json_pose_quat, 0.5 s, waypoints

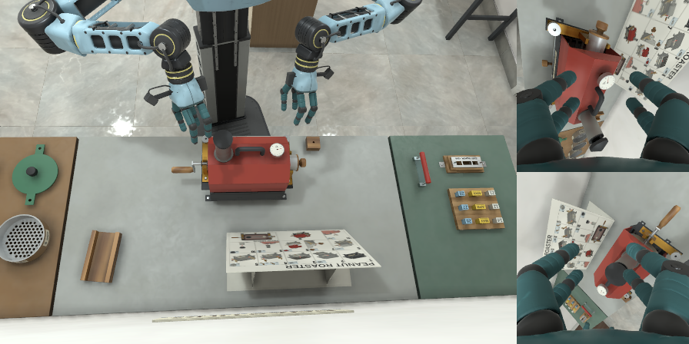R 476 -222 1255, 53 2 -85, -82 -26 -52, 52, tips 19 -34 131, 19 34 131, -19 34 131, -19 -34 130. L 456 67 1175, 46 -20 -87, 89 10 45, 60, tips 18 38 131, 19 -38 131, -19 -38 131, -19 39 131. Base. Camera 881 -247 2026, -31 17 -93, 30 95 8
{"right": {"position": [0.476, -0.222, 1.255], "rotation": [0.176, -0.763, 0.584, -0.215], "gripper": 0.052, "thumb": [0.019, -0.034, 0.131], "index": [0.019, 0.034, 0.131], "middle": [-0.019, 0.034, 0.131], "ring": [-0.019, -0.034, 0.130]}, "left": {"position": [0.456, 0.067, 1.175], "rotation": [0.244, 0.664, 0.701, 0.088], "gripper": 0.060, "thumb": [0.018, 0.038, 0.131], "index": [0.019, -0.038, 0.131], "middle": [-0.019, -0.038, 0.131], "ring": [-0.019, 0.039, 0.131]}, "base": [0.000, 0.000, 0.000]}

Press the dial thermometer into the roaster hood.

{"right": {"position": [0.478, -0.224, 1.254], "rotation": [0.175, -0.763, 0.584, -0.214], "gripper": 0.053, "thumb": [0.019, -0.035, 0.130], "middle": [-0.019, 0.035, 0.131], "ring": [-0.019, -0.035, 0.130]}, "left": {"position": [0.449, 0.071, 1.174], "rotation": [0.261, 0.661, 0.697, 0.094], "thumb": [0.018, 0.039, 0.131], "ring": [-0.019, 0.038, 0.131]}}
